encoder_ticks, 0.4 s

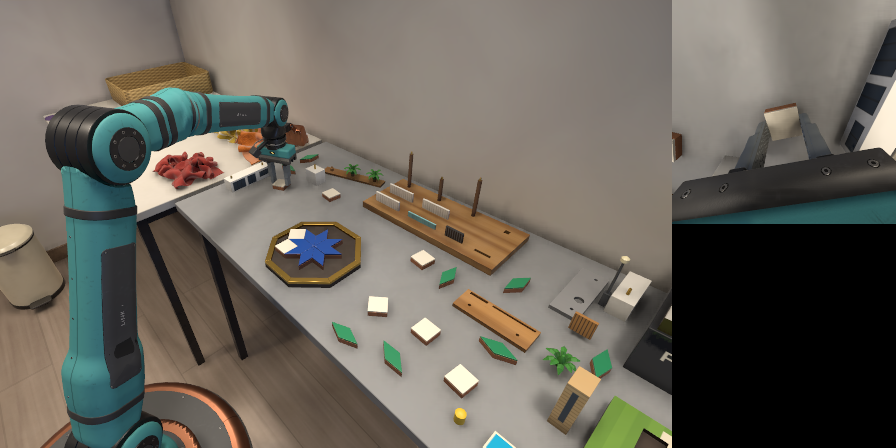R joints -49 19 90 0 71 3, 570 579 25, 0 0 -100, -72 69 0, 41. Base. Camera 387 -508 637, 25 77 -59, 94 -35 -5
1494,2263,3073,2049,2856,2077,41,0,0,2048

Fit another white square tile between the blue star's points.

1529,2214,3099,2050,2875,2103,37,0,0,2048
